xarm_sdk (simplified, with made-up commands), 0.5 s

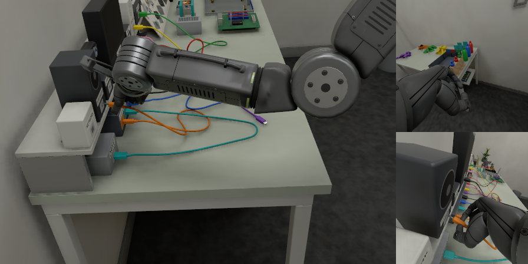R 400 -654 895, 32 -35 -88, -75 -67 -1, 1, tips 15 28 91, 16 46 91, 6 38 52, -9 37 47, -19 35 43. L 420 305 1041, 4 -50 -87, -100 -9 1, 4, tips 15 -27 91, 15 -51 92, 6 -36 62, -8 -34 56, -18 -33 50. Base. Camera 690 6 1317, -49 -65 -58, -77 63 -6
right.set_servo_cartesian([399.8, -654.5, 894.7, -179.6, -28.1, -48.5])
right.set_gripper_position(16)
right.move_thumb(15.4, 27.9, 90.6)
right.move_index(15.8, 46.2, 90.9)
right.move_middle(5.7, 37.7, 52.5)
right.move_ring(-8.7, 36.7, 47.1)
right.move_little(-18.9, 35.0, 42.6)
left.set_servo_cartesian([420.1, 305.1, 1041.4, 179.7, -30.0, -84.9])
left.set_gripper_position(40)
left.move_thumb(14.6, -27.4, 90.7)
left.move_index(14.9, -51.3, 91.6)
left.move_middle(5.6, -36.4, 61.8)
left.move_ring(-7.9, -33.9, 55.7)
left.move_little(-17.7, -32.8, 50.2)
base.move(0.0, 0.0, 0.0)

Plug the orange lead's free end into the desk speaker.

right.set_servo_cartesian([398.2, -653.3, 895.3, -179.6, -28.1, -46.5])
right.set_gripper_position(0)
right.move_thumb(19.4, 52.9, 73.6)
right.move_index(20.8, 25.2, 73.9)
right.move_middle(5.6, 37.7, 52.6)
right.move_ring(-8.7, 36.8, 47.1)
right.move_little(-18.6, 35.0, 42.7)
left.set_servo_cartesian([420.3, 304.8, 1041.5, 179.7, -30.0, -84.9])
base.move(0.1, -0.1, 0.0)
